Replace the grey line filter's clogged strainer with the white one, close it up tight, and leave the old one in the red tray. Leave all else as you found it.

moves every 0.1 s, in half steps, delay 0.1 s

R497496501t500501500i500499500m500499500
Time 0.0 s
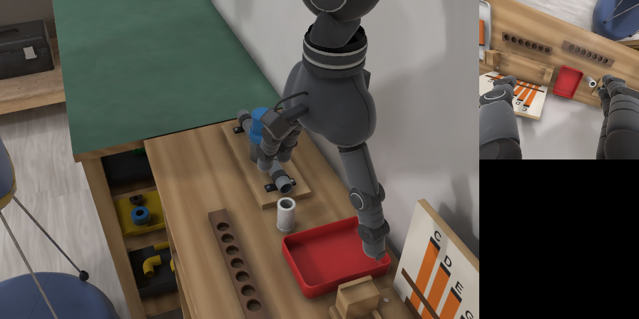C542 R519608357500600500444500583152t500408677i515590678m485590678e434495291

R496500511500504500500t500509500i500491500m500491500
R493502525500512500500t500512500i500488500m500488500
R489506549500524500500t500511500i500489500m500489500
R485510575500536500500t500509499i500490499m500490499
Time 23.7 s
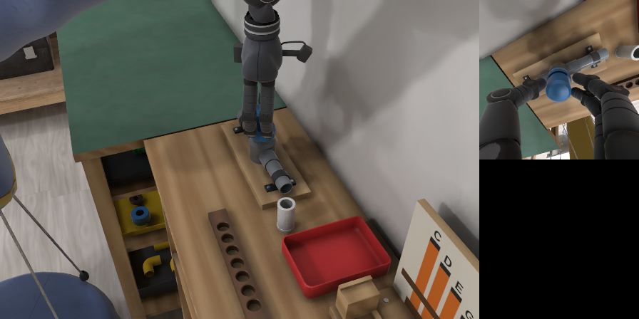C542 R504644445500600500475500403046t500465676i515534678m485534678e495511346

R498496499500594500500
R498498499500594500500e509520492
R497498501500596500500
R498498499499596502500
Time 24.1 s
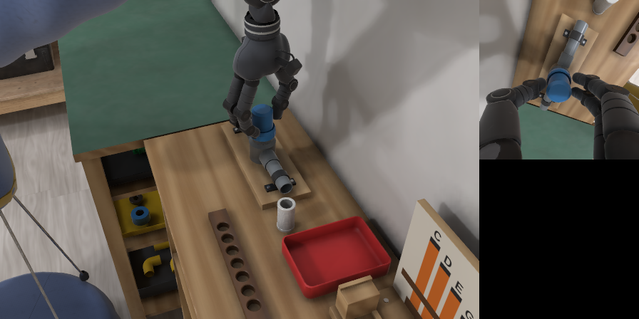C542 R504644445501600500417501444046t500465676i515534678m485534678e496514345

R498496499500594500500e505516491
R498496499500594500500
R498498499500596500500e506518494
R497498501500594500500
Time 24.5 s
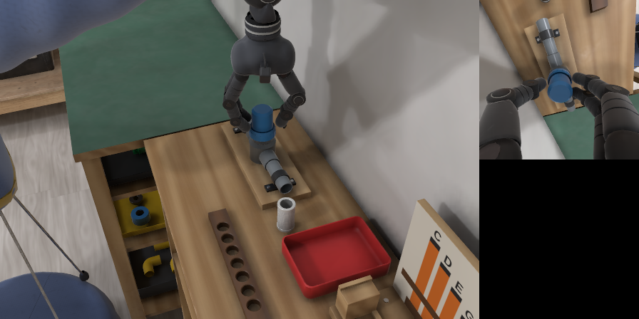C542 R505644444500600500401500513046t500465676i515534678m485534678e497516344

R496498501500594500500e508518494
R496496499500594500500
R496496499500594500500
R496496501500596500500e506516494
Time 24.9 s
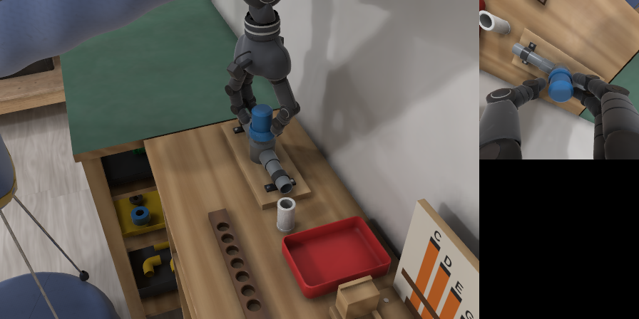C542 R505644444501600500434500575046t500465676i515534678m485534678e498518343

R497498501499596502500
R498498499499596502500
R496498501500594500500e504516493
R496496501500596500500
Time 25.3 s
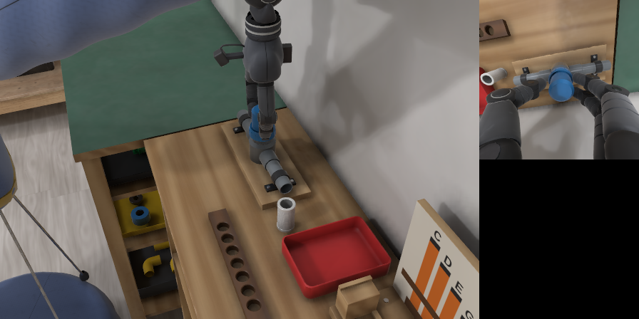C542 R504644444500600500500500600046t500465676i515534678m485534678e499520342

R497498501500584500500e506516494
R497496501500560500500
R496498501500532500500t500507500i500492500m500492500
R497498501500504500500t500512500i500488500m500487500
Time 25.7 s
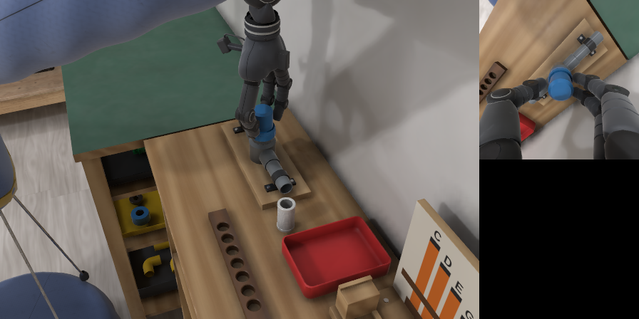C542 R504644444500600500552500586046t500465676i515533678m485534678e500522342

R497496501500480500500t500512500i500488500
R498496499500460500500t500502499i500497499m500498499
R498498499501440498500t500509495i500492496m500493496e499504496
R498498499501420498500t500518492i500485494m500486494
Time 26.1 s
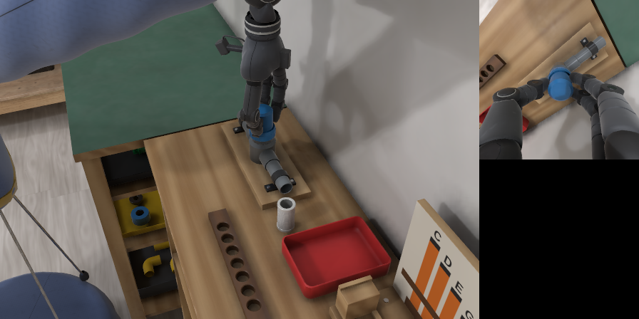C542 R504644444500600500534500594033t500472677i515528679m485527679e500521342

R498496499500410500500t500520492i500483494m500484494e498498499
R497494501498404499500t500521493i500481494m500482494
R496494501498402499500m500481494e499494504
R496494501498404499500
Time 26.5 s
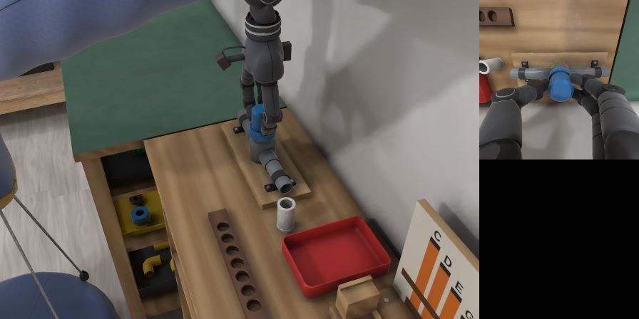C542 R505644445500600500466500594031t500473676i515527678m485527678e499520342

R496494499500404500500t500521492
R496496499500402500500e497494501
R496496499498402499500
R496494499499402497500e497494508
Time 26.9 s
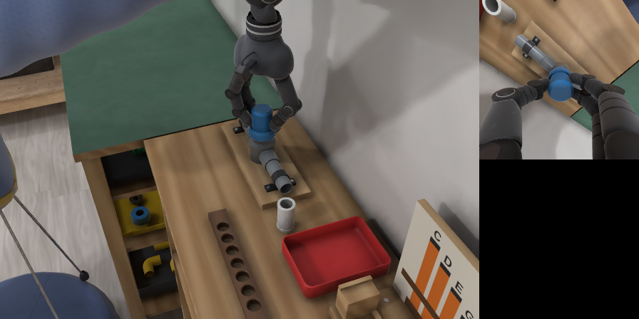C542 R505644445500600501412500548031t500473676i515527678m485527678e498518343

R494496498499402497500
R494496498498404499500
R496496499498404499500e499494504
R497496497500404500500
